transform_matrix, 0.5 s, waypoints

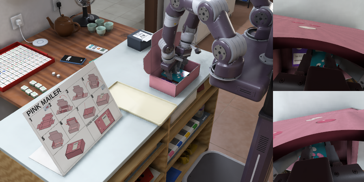R 400 -57 53, 2 33 -94, -3 -94 -33, 35. L 400 15 53, -1 -33 -94, -3 -94 33, 35. Base. Camera -316 1322 1074, 47 -64 -61, -81 -59 -1
right matrix: 0.999 -0.033 0.018 0.400 -0.037 -0.942 0.333 -0.057 0.006 -0.333 -0.943 0.053; gripper: 0.035
left matrix: 1.000 -0.031 -0.008 0.400 -0.031 -0.944 -0.328 0.015 0.003 0.328 -0.945 0.053; gripper: 0.035
base: 0.000 0.000 0.000

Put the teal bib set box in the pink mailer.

right matrix: 0.999 -0.032 0.026 0.399 -0.039 -0.938 0.345 -0.059 0.013 -0.346 -0.938 0.045; gripper: 0.034
left matrix: 1.000 -0.031 -0.003 0.400 -0.031 -0.940 -0.339 0.017 0.007 0.339 -0.941 0.045; gripper: 0.034
